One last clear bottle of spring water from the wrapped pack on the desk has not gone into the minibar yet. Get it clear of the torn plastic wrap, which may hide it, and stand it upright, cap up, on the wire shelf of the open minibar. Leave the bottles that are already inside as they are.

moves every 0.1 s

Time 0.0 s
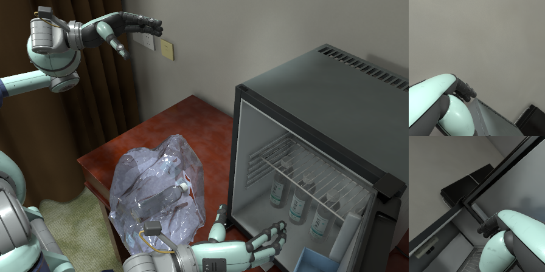C541 R521639350549517586587485453096t515488623i521606624m504606625r487607622e430704307 L464589434586519453450522416096t515512623i521394624m504394625r487393622e385644484

R498499499 L498500499
L501502499502501501500t500497501i500503501m500504500r500504500
L504507498505503502500t500493501i500507501m500507500r500507500
L508515498509507504500t500490501i500510501m500510500r500510500
L512523499513510506500t500490500i500510500m500510500r500510500
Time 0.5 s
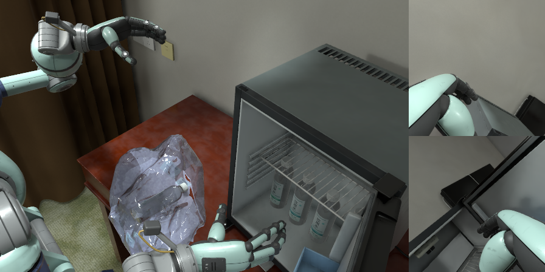C541 R521639350549517586587486453096t515488623i521606624m504606625r487607622e430704307 L467594433582528450443527423085t515503624i521404626m504403625r488402622e382645486

L514530499516511507500t500490500i500509500m500511500r500510500
L515535498517513508500t500490500i500510500m500511500r500510500
L514538498518514508500t500489500i500510500m500511500r500511500e483499510
L512540498519514508500t500498500i500499500m500501500r500506500
L510541498519514509500t500487500i500505500m500503500r500505500
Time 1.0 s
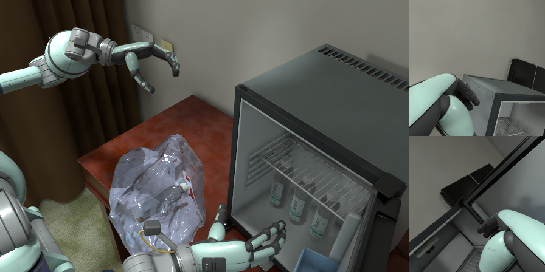C541 R521639350549517586587486453096t515488623i521606624m504606625r487607622e430704307 L475616433562557446422538451061t515491624i521414626m504415625r488417622e374645491

L509542498518515509500t500499500i500502500r500501500
L507544499518515509500t500497500i500504500m500505500r500503500
L506545499518515508500t500499500m500501500
L505546500518515508500t501483498i500509499m500504499
L504547500518515509500t499500500i500502500m500502500
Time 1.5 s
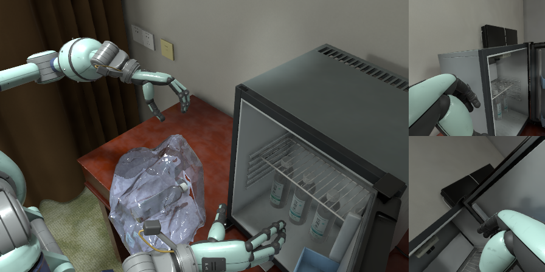C541 R521639350549517586587486453096t515488623i521606624m504606625r487607622e430704307 L478643434535583456407534488041t516478624i521423625m504421625r488420622e372642492

L503546500518515509500t500504500m500501500e509494497
L502546500518516508500
L501547501518516508500
L501547501517516508500
L501546502517516508500t500501500
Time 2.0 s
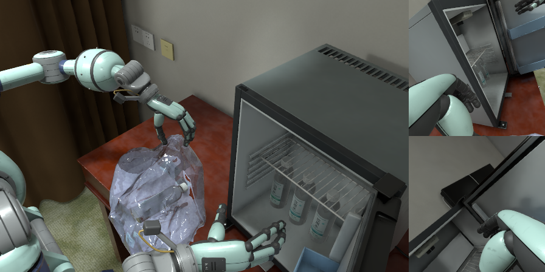C541 R521639350549517586587486453096t515488623i521606624m504606625r487607622e430704307 L479670436511597479405516525049t515485624i521421626m504421625r488420622e377641490

L502546502518516507500
L502545502518516507500
L502544501518516507500
L504543501517517507500e526503479
L505543501517517507500
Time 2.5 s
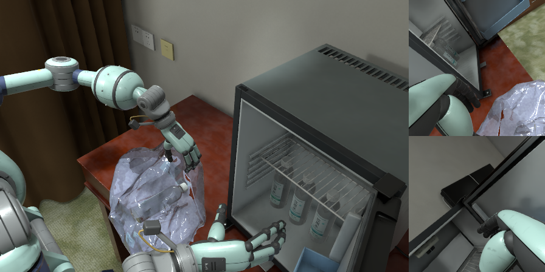C541 R521639350549517586587486453096t515488623i521606624m504606625r487607622e430704307 L481695439495599511417489555050t515486624i521421626m504421625r488420622e388642482

L506542500517517506500
L507542498518517505500
L509538497517516505500
L510533497515514504500
L508526496511511503500
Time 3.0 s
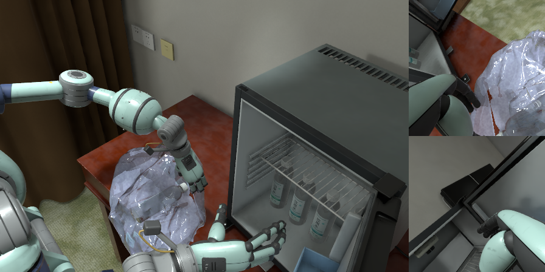C541 R521639350549517586587486453096t515488623i521606624m504606625r487607622e430704307 L486716440493590542438463569050t515486624i521421626m504421625r488420622e401646468

L505518497508508502500
L502509498505505501500
L500503498
hold
L498498499500500499500
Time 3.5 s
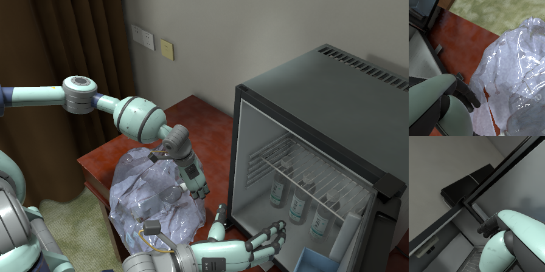C541 R521639350549517586587486453096t515488623i521606624m504606625r487607622e430704307 L488720440494588548443458570050t515486624i521421626m504421625r488420622e405647462

hold
hold
hold
L495504504
L491510509
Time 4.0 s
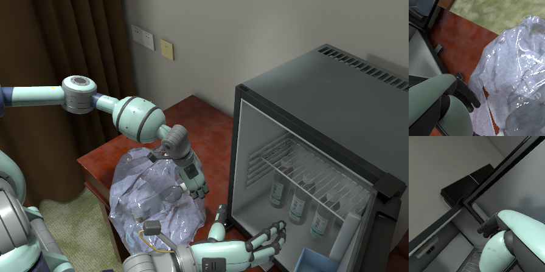C541 R521639350549517586587486453096t515488623i521606624m504606625r487607622e430704307 L487722441494588548443458570050t515486624i521421626m504421625r488420622e404648463

L488515513
L487516513
L488515512
L490513510
L492513508
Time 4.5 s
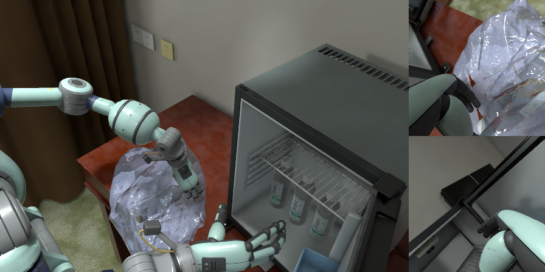C541 R521639350549517586587486453096t515488623i521606624m504606625r487607622e430704307 L482730448494588548443458570050t515486624i521421626m504421625r488420622e399652467

L494512506
L495511505
L495509504
L496505502
hold
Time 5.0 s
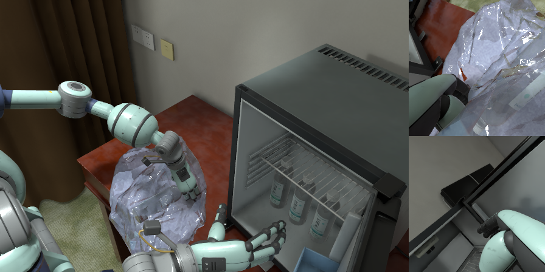C541 R521639350549517586587486453096t515488623i521606624m504606625r487607622e430704307 L481735451494588548443458571050t515486624i521421626m504421625r488420622e397655467

hold
Lt500498500i500502500m500501500r500502500
Lt500495500i500505500m500505500r500505500
Li500505500r500505500
Lt500496500i500506500m500505500r500505500
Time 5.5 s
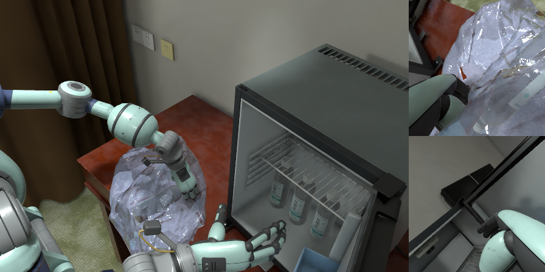C541 R521639350549517586587486453096t515488623i521606624m504606625r487607622e430704307 L481735451494588548443458570041t515481624i521425626m504425625r488425622e397655467

Lt500496500i500506500m500505500r500505500
Lt500496500i500506500m500505500r500505500
Lt500496500i500506500m500505500r500505500
Lt500496500i500506500m500505500r500505500
Lt500496500i500506500m500505500r500505500
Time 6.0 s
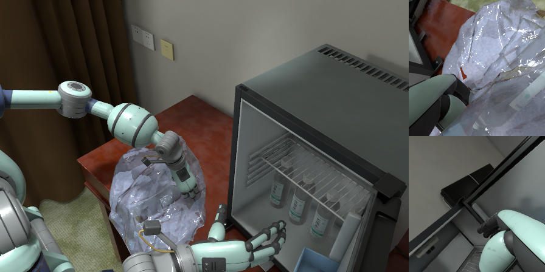C541 R521639350549517586587486453096t515488623i521606624m504606625r487607622e430704307 L481735451494588548443458570028t515476625i521435626m504433625r488433622e397655467

Lt500496500i500507500m500505500r500505500
Lt500492498i500506498m500502499r500506500
Lt502475492i499515494m500507497r500507500
Lt504461484i499522490m500512495
Lt505460482i499524490m500514495
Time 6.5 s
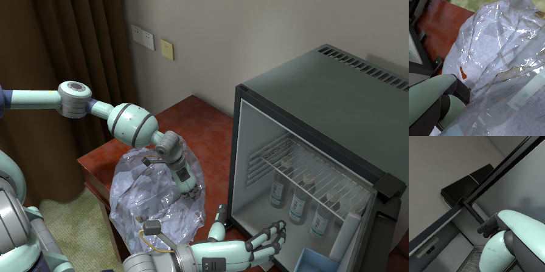C541 R521639350549517586587486453096t515488623i521606624m504606625r487607622e430704307 L481735451494588548443458571021t515472624i522438625m504434625r488442622e397656467

hold
Lt503465485i496522491m501513495
Lt503462483i493522491m501514495r500501500
Lt503463484
Lt505463483i499524490r500501500
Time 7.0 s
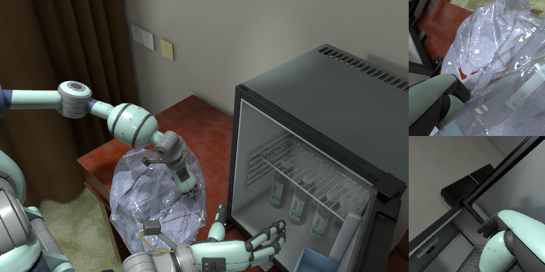C541 R521639350549517586587486453096t515488623i521606624m504606625r487607622e430704307 L480735451494588548443458571021t513471624i518437625m504433626r488443622e397656467

Lt506461482i501526489m501515494r500501500
hold
L498497498
L497496498
hold
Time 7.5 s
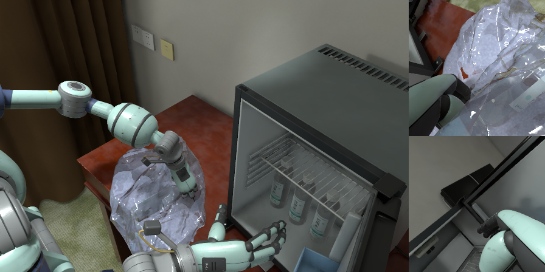C541 R521639350549517586587486453096t515488623i521606624m504606625r487607622e430704307 L480735451494588548443458570021t515471624i524438626m505433626r488444622e397655468

hold
hold
hold
hold
hold
